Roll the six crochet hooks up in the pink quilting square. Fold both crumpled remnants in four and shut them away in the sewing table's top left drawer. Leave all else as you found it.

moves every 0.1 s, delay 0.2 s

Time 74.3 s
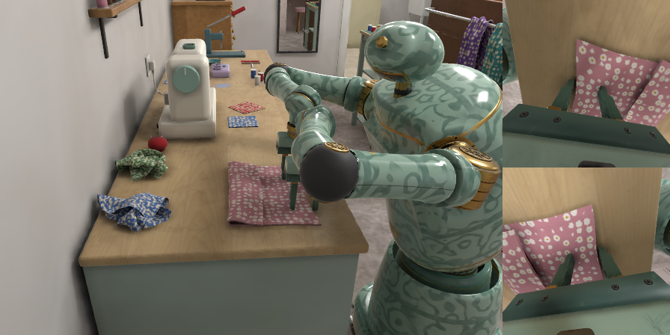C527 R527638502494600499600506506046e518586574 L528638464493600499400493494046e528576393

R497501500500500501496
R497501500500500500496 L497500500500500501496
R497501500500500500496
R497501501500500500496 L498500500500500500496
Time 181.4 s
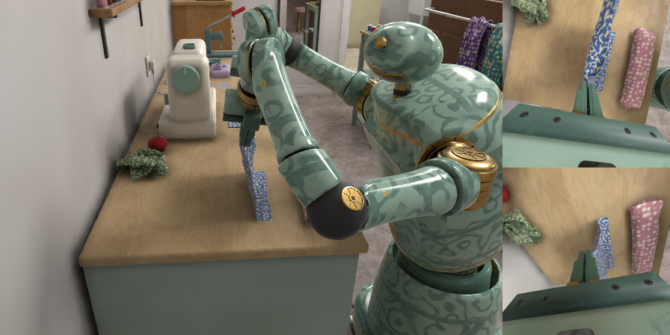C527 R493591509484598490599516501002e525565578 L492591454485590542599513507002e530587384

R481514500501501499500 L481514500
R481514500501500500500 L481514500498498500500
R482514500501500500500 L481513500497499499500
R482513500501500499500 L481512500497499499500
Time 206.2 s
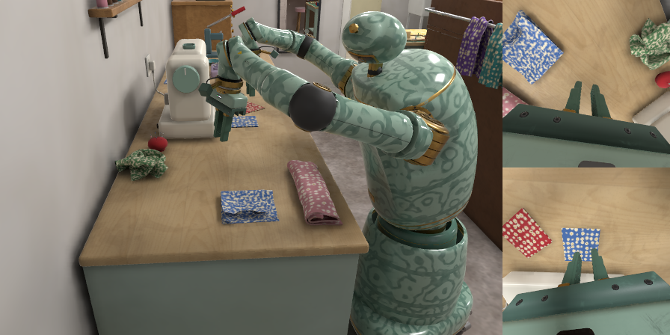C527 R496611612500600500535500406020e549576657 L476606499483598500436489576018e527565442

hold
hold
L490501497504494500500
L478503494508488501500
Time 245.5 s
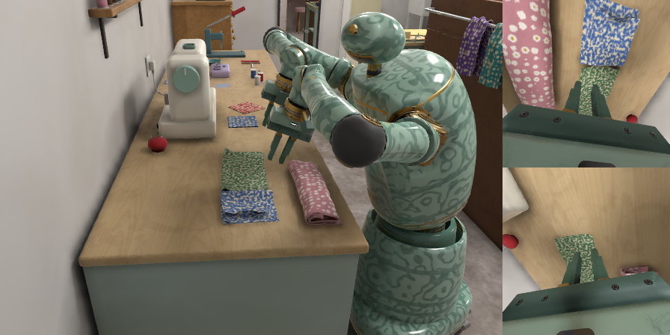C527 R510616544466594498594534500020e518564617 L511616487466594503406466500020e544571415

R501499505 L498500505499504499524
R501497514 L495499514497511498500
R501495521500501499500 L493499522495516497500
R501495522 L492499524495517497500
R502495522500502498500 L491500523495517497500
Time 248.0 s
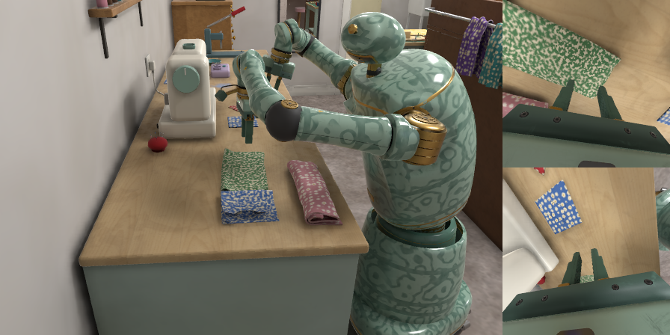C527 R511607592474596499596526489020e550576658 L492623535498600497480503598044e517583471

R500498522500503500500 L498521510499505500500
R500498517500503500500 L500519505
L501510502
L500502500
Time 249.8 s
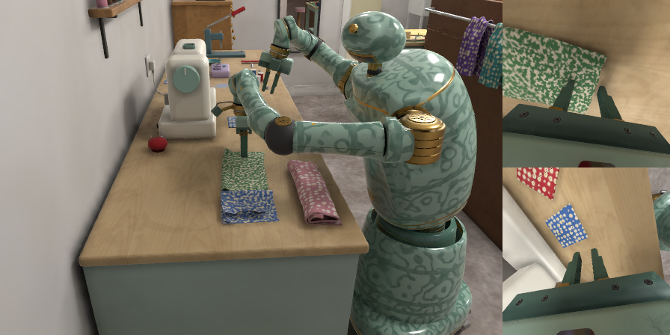C527 R511607604474597500595526483020e558580663 L490638543500600494497506600044e517596480

L500500497
L500500497500500500494
L501500498
L501500498500500500494
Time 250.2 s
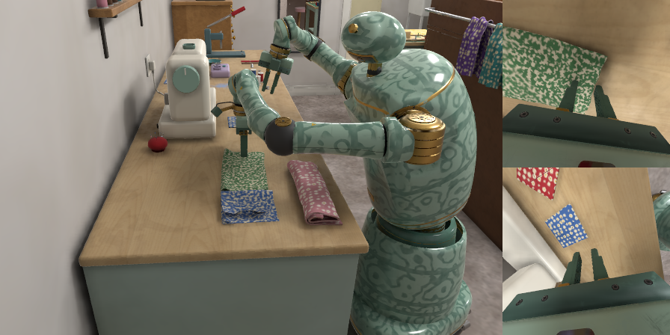C527 R511607604474597500595526483020e559580663 L490638542500600495497505600031e517597479

hold
L500500498500500500494
hold
L501500499500500500496
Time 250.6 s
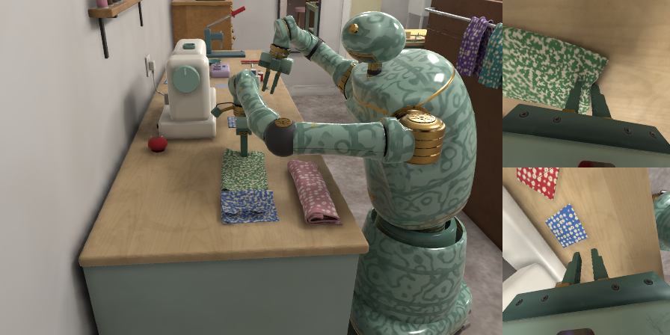C527 R511607604474597500595526483020e559580663 L490638541500600495497505600019e516597479

hold
L501500500500500500497
hold
L500500500500500500497
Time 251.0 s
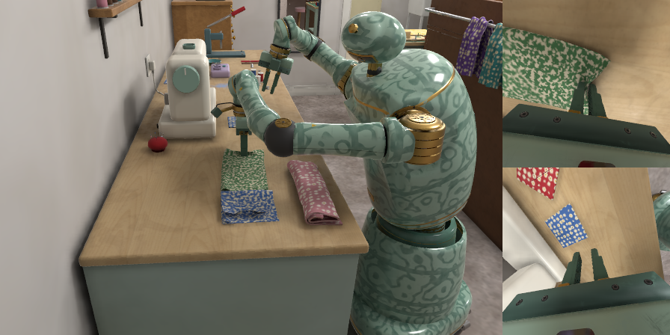C527 R511607604474597500595526483020e559580663 L490638541500600495497505600009e516597478

L500499500
L500494499501500500500
L501488498502500500500
L501484497503500500500
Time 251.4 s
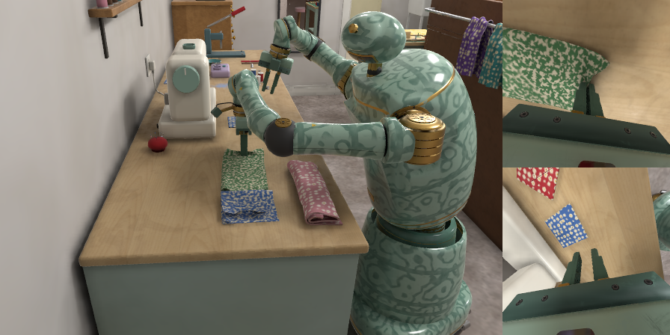C527 R511607604474597500595526483020e559580663 L490638541500600495497505600003e516597478

L501484496503500500504
L501483494505500500500
L501482492507500500500
L501482490508500500500
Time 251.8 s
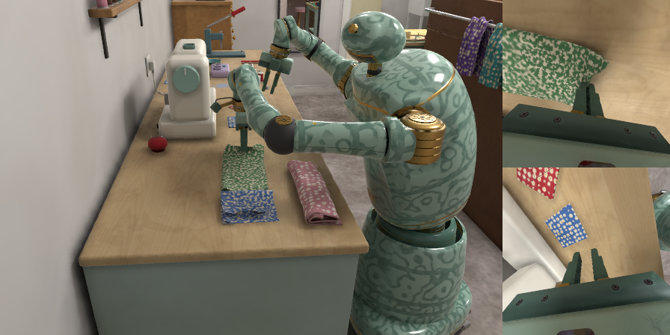C527 R511607604474597500595526483020e559580663 L490634540500600498497502600003e516594476

L500483490507500500500
L500489494505500500500
hold
L501499500
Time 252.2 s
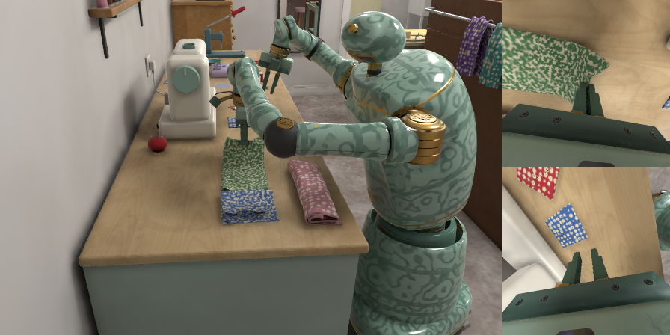C527 R511607604474597500595526483020e559580663 L490626536500600509497491600003e516593468

hold
L501498499
L501492492504500501500
L501486483508500501500
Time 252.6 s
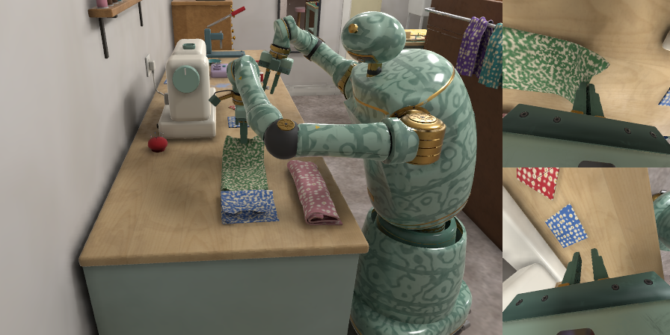C527 R511607604474597500595526483020e559580663 L490625536500599510497490599003e516593467

L501484477510500500500
L501486475510500499500
L501489473510500499500
L501491471511500500500
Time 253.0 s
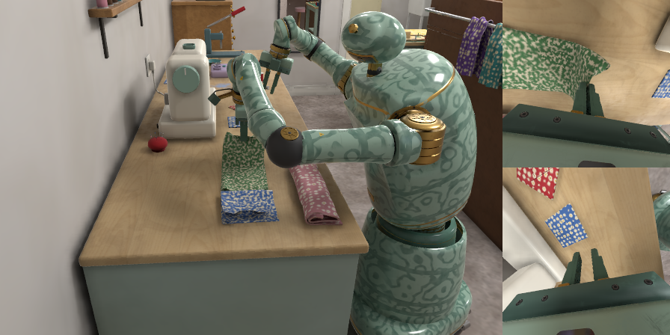C527 R511607604474597500595526483020e559580663 L490620529499598521497479598003e517594458

L501495471511501500500
L501499471511501500500e514524469
L501504471510500500500e516526471
L501508471509500500500e518526473
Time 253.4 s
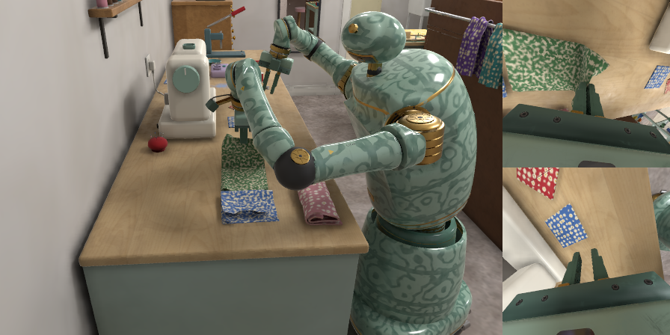C527 R511607604474597500595526483020e559580663 L490617517499593536498464593003e521599443

L501511473508500500500
L501513477508500500500
L501514479507500500500
L501515481506500500500
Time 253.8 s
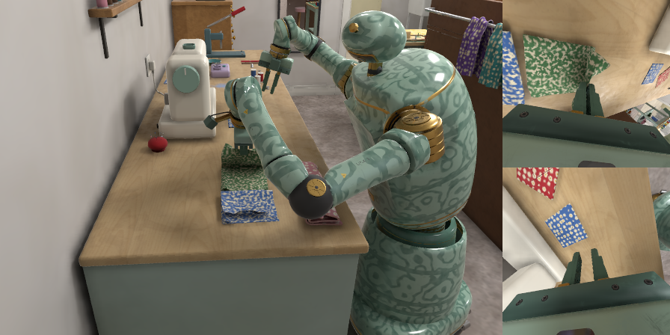C527 R511607604474597500595526483020e559580663 L491620506498588547498453588003e528610432

L501515482505500500500
L501515483505500500500
L501514486
L500513488
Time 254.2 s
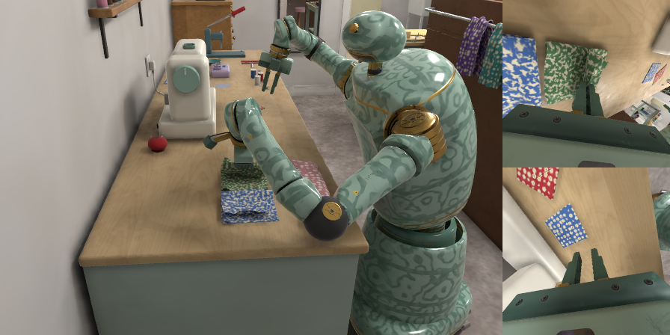C527 R511607604474597500595526483020e559580663 L491626498498584555498445584003e535619425

L500512490
L501511490
L501507494
hold
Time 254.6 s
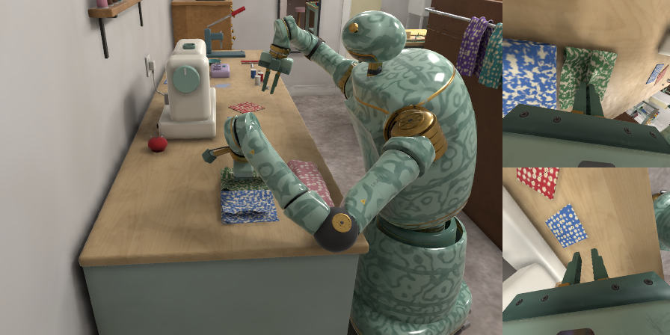C527 R511607604474597500595526483020e559580663 L491632493498582557498443582003e540624422

hold
hold
L501500500501500500500
Le501492493
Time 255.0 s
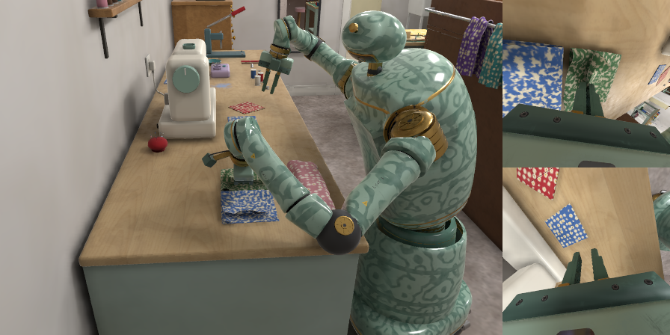C527 R511607604474597500595526483020e559580663 L491634491498582557498443582003e541625421

Le502481486
L501499500500500500500e503474484
Le503473485
Le503472486
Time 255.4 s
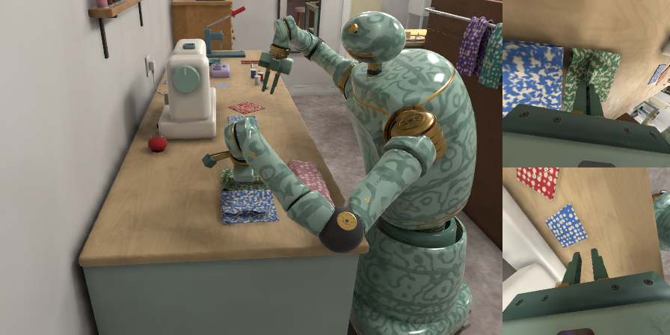C527 R511607604474597500595526483020e559580663 L491634491498582557498443582003e542621419

Le503472488
L501499499e503475491
L501499499e502486495
hold
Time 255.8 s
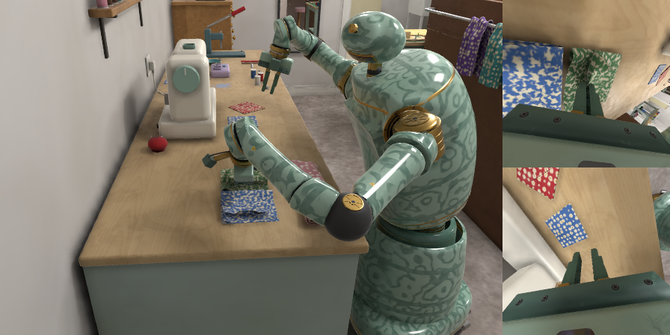C527 R511607604474597500595526483020e559580663 L491634491498582557498443582003e543610413

hold
hold
hold
hold
L501499500500500500515
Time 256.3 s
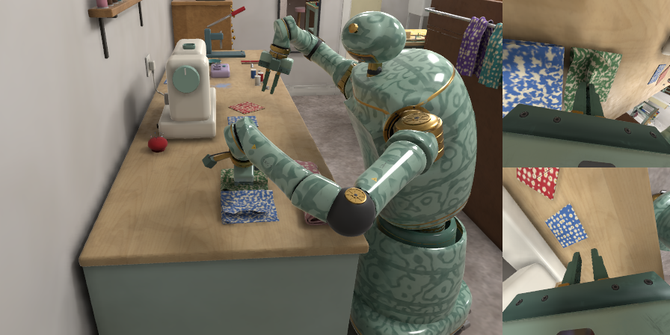C527 R511607604474597500595526483020e559580663 L491634491498582557498443582003e543606412

L501499499
hold
L500499499
hold
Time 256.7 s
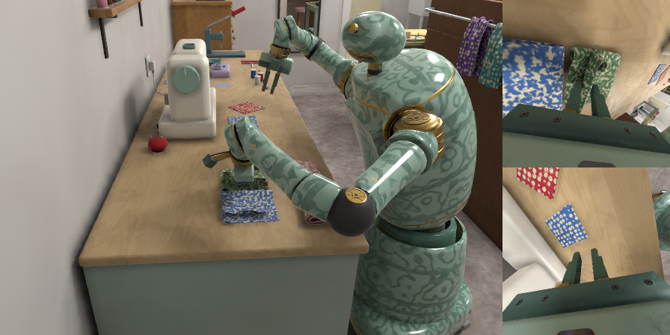C527 R511607604474597500595526483020e559580663 L491634491498582557498443582018e544606412

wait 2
L501499495499500500500
L501499490
L501497488498500500500
L501495488496500500500
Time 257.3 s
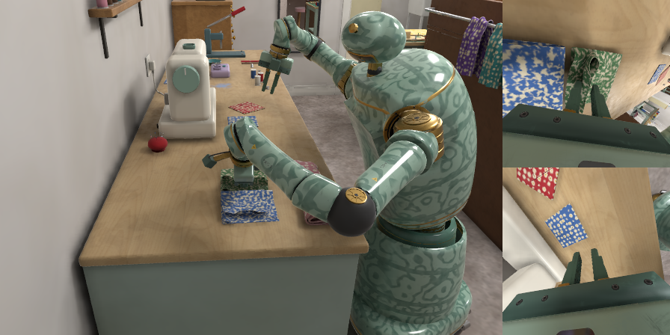C527 R511607604474597500595526483020e559580663 L491634490498582557498443582018e544606411

L500492489495500500500
L500488489493500500500
L501482492488500499500
L501476494484500499500
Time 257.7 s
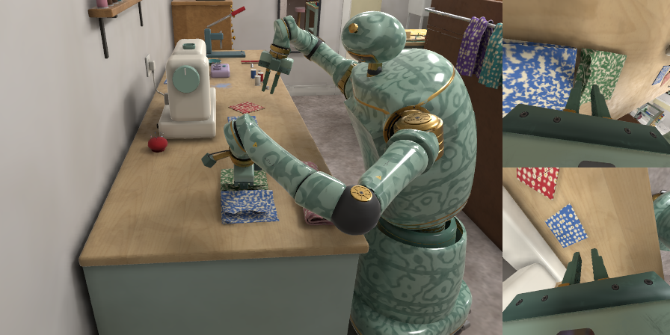C527 R511607604474597500595526483020e559580663 L491632485498585553498447585018e545604410

L501472496482500500500
L500472496482500500500
L500482498488500500500
hold
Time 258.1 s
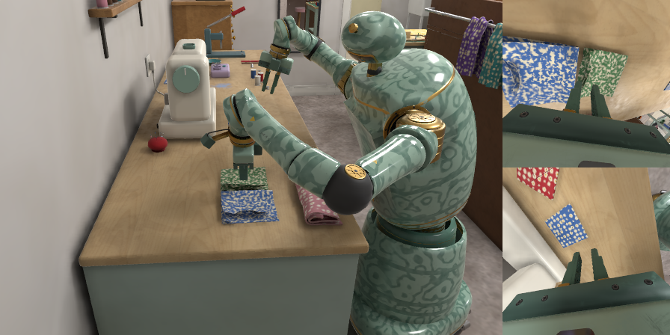C527 R511607604474597500595526483020e559580663 L491624482499592538497462592018e540593414

hold
hold
B500499500
L501499500 B499494500
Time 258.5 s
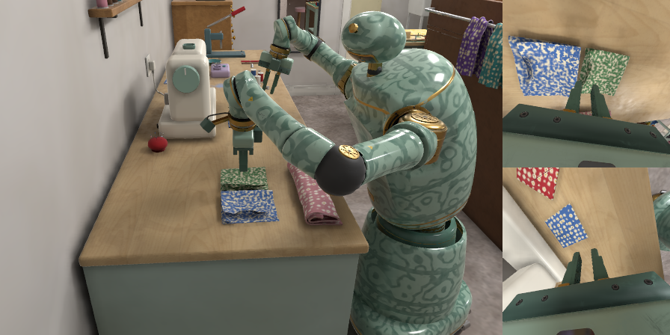C527 R511607604474597500595526483020e559580663 L491619482499597525497475597018e538587417

B497484500
B496472500
B494461501
B492453501
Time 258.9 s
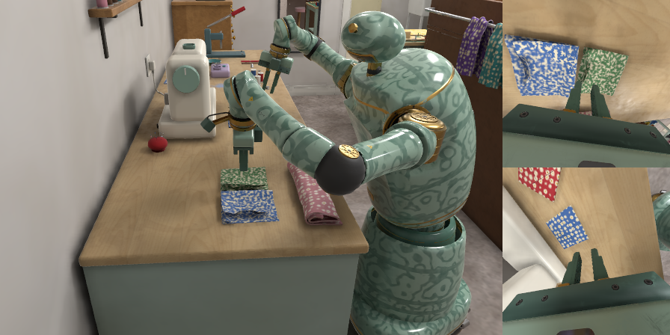C527 R511606605474597500595526483020e559580666 L491619483499597526497474597018e538587419

B491447501
B491442500
B491440500
B491442500
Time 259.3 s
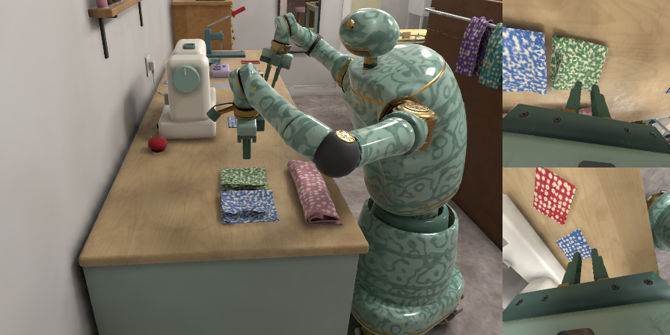C527 R513606625474597500595526483020e560580684 L493619503499597526497474597018e540587438

B491445501
B492452500
B494460500
B495470500
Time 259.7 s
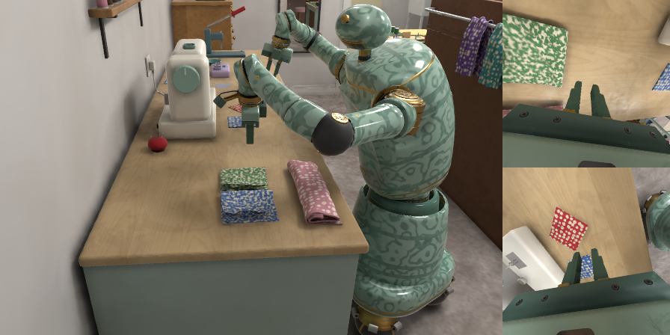C527 R514607649474597500595526483020e562580708 L495618527499597525497475597018e542587462

B497483500
hold
hold
hold
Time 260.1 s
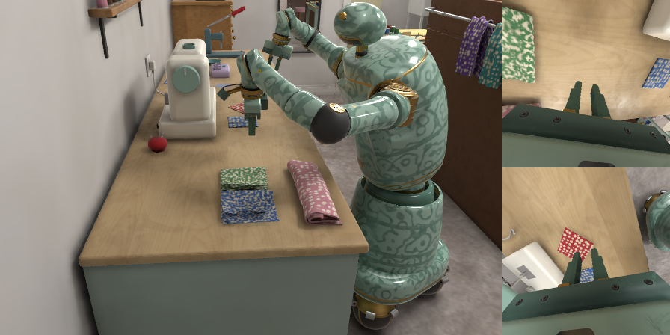C527 R516607663474597500595526483020e563580721 L497618540499597525497475597018e543587475

hold
hold
hold
hold
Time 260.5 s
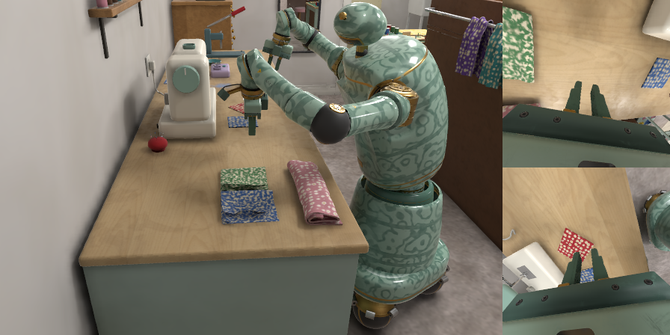C527 R516607662474597500595526483020e563580722 L497618540499597525497474597018e543587475

R501497500 L501497500
R502492500e501495500 L501492500e502495501
R502487500500500501500e502490499 L502486500500500501500e503490503
R502482501e503484499 L502481501e505485504
R502478501e503481498 L502478501e505482505
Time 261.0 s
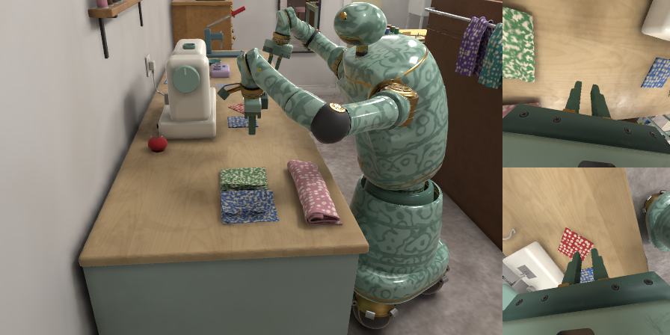C527 R516605662474597500595525483020e563579721 L496617540499597526497474597018e543586475

R501474500e503478498 L501474500e505478506
R501474500e503478497 L501473500e505478506
R501476500e504478498 L501476500e505478506
R501478500e504479498 L501478500e506479505
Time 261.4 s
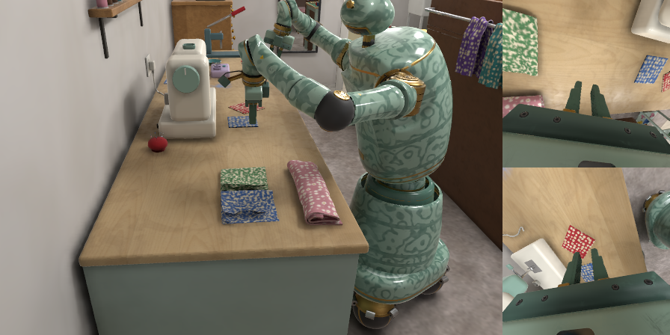C527 R516596662473596500595526484020e565572721 L497608540498597526497474597018e545578477

R501479500e504479498 L501479500e506480505
R501479500e505479499 L500479500e506480505
R501479500500500501500e504479498 L500479500500500501500e505480505
R501480500e504480498 L500480500e505481505
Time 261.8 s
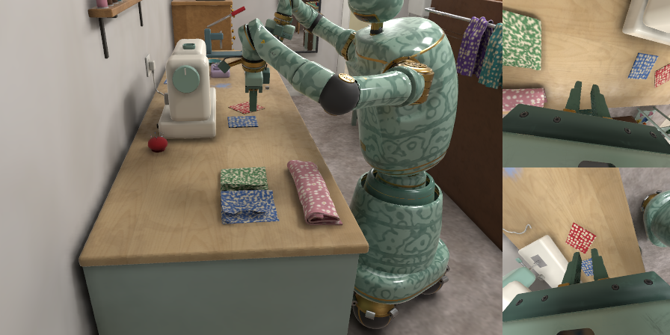C527 R516587662473596500595526484020e566562720 L497598540498597526497474597018e548569480

R501481500e504481498 L501481500e505482505
R501481500e504480498 L501480500e505481506
R501478500e504478498 L501478500e505479506
R500478500e504477498 L500478501e505478506
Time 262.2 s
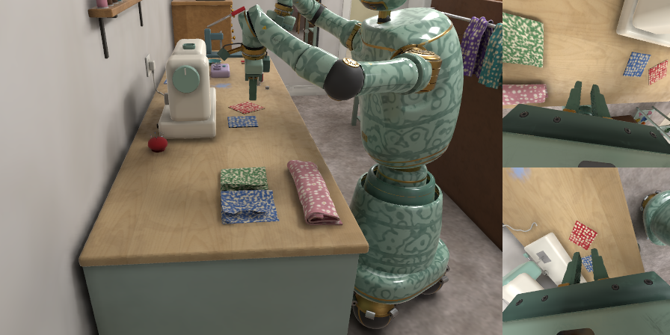C527 R516579662473596500595527484020e568554719 L497590540498597526497474597018e550561482

R500480500e504479498 L500481500e504480506
R500480501e503479498 L500479500e504480506
R501479500e503480498 L501479500e504481506
R501478500500500500500e503479498 L501479501e504480507
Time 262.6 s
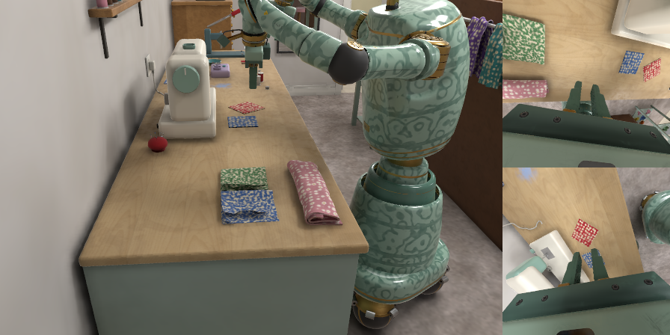C527 R516570662473596500595527484020e569545718 L497582540498597526497474597018e552553484

R500479500e503477498 L500479500e505479507
R500477500e504476497 L500477500e505477507
R500477500e504476498 L500477500500500500500e504477507
R500479500e503477498 L500479500e504479507
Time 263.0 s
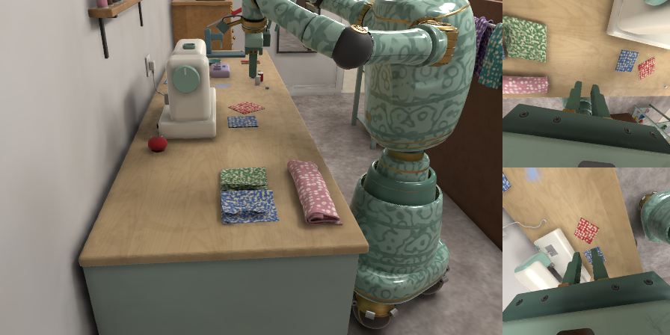C527 R516561662473596500595526484020e571536717 L497573540498597526497474597018e554544487

R500479500e503478497 L500479500e504480507
R500478500500500500500e503477497 L500479500500500500500e504479507
R500481500e503478498 L500482500e504481507
R500487500e503483499 L500487500e503486506
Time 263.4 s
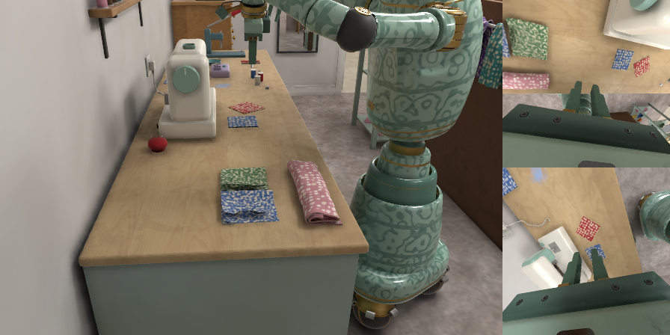C527 R516553662473596500595526484020e572526716 L497564540498597526497474597018e555535490

R500492500500500500500e502489499 L499492500
R500497500
hold
R500498500500500500500 L500498500500500500500
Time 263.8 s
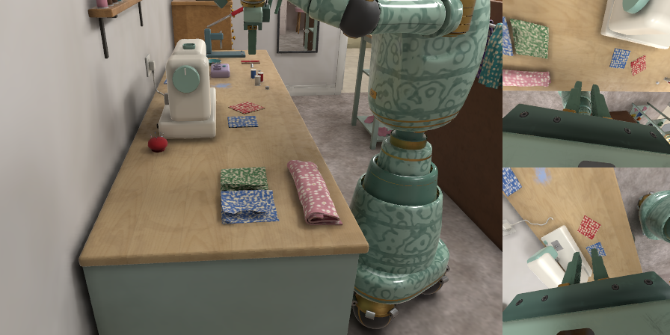C527 R516547662474596500595526484020e573519716 L497558540499597526497474597018e557529493

hold
hold
L514508490500493501540
L526518480499485502540
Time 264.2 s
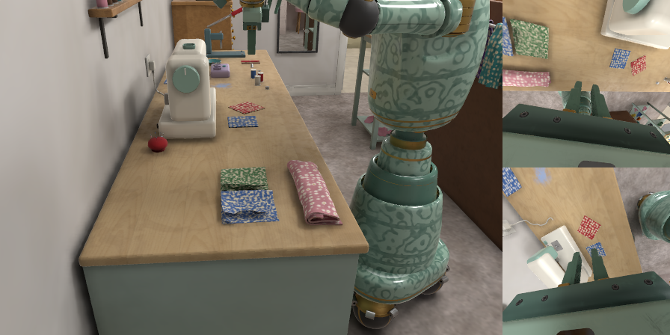C527 R516547662474597500595526484020e573519716 L496559540499597526497474597018e556529493

L533523474499482503533
L534523474499482503500
L533523476500482502500
L533524476500482502500
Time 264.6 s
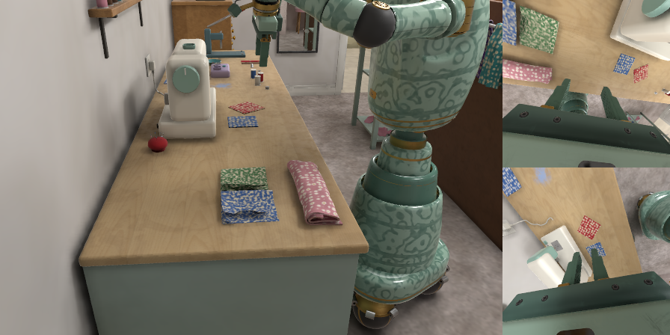C527 R516547662474597500595526484020e573519716 L505565534492597524482475595059e565534481

L532524475499483502500
L533523474499482502500
L533523475499482502500
L533523475499482502500
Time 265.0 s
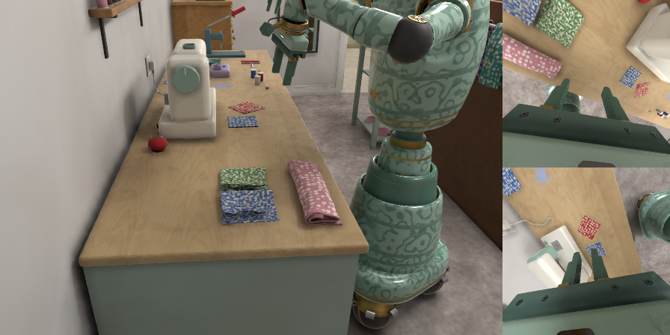C527 R516547662474597500595526484020e573519716 L518575523482596519459475588060e580538467

L533523475500483502500
L532523475500483502500
L533523475499482502500
L532523476499482502500
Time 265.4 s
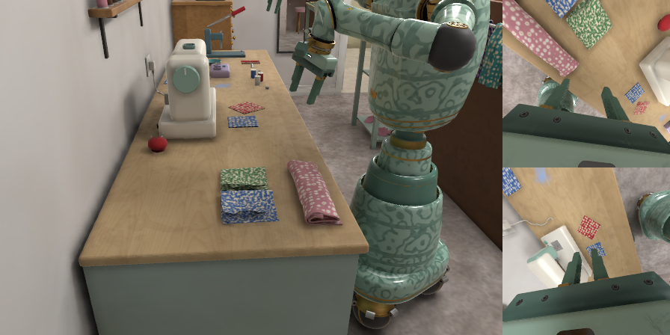C527 R516547662474597500595526484020e573519716 L531584513474596513439474575060e598540458

L532524476499482503500
L532525477499483503500
L530526482501484504500
L528527485502485506500
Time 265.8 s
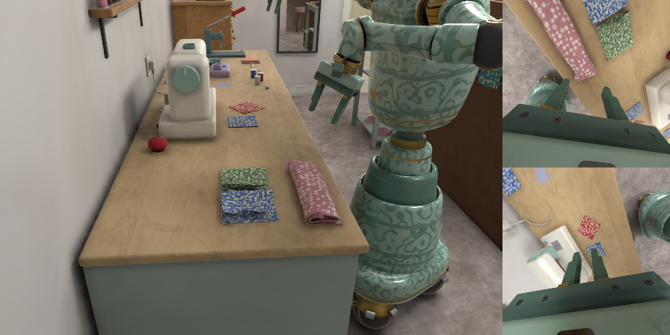C527 R516547662474597500595526484020e573519716 L543593504469595505424472559060e616537453

L525527490504487510500
L522528493506489513500
L520529495506491514500
L520529498506492514500
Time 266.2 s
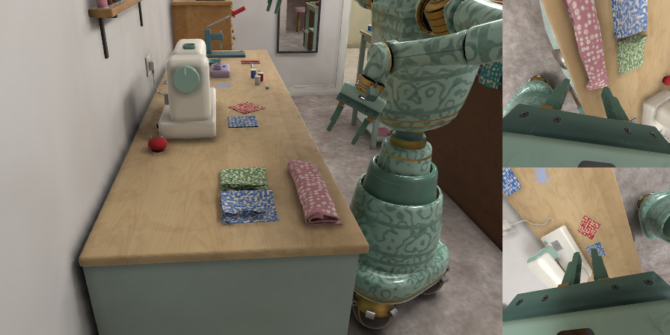C527 R516547662474597500595526484020e573519716 L556606496459591498415463538060e630531453

L521528500506491514500
L521528500506491514500
L520530499506491515500
L520530498506491515500
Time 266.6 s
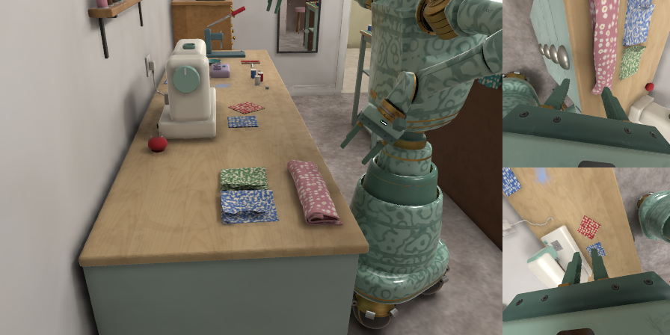C527 R516547662474597500595526484020e573519716 L565619494442581499421444523060e635530453

L520530499506491515500
L521530499506490515500
L521530499507490515500
L520527499506491514500
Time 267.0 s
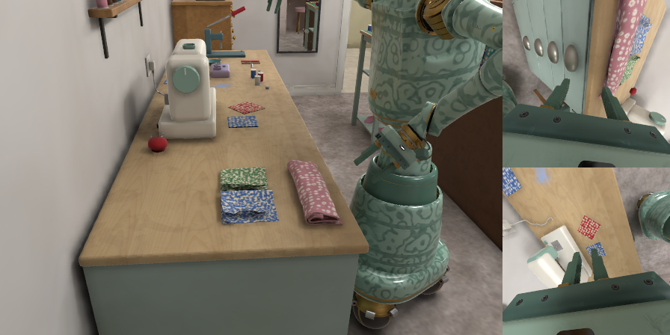C527 R516547662474597500595526484020e573519716 L573630494428570497430429511060e630538453

L513517500504494509500
hold
hold
hold
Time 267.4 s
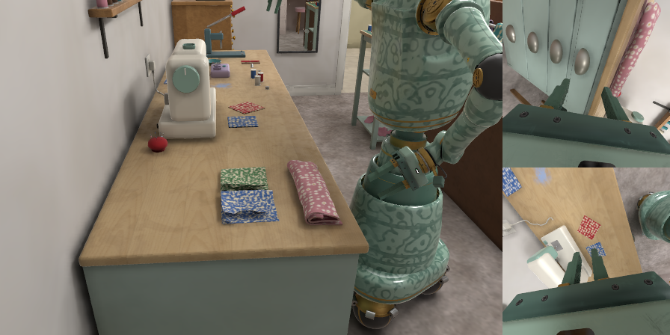C527 R516547662474597500595526484020e573519716 L581642494416553493447415496060e622554456

L500500499
hold
L498505499500500504510
L494515498499500510500
L491523497499500515500
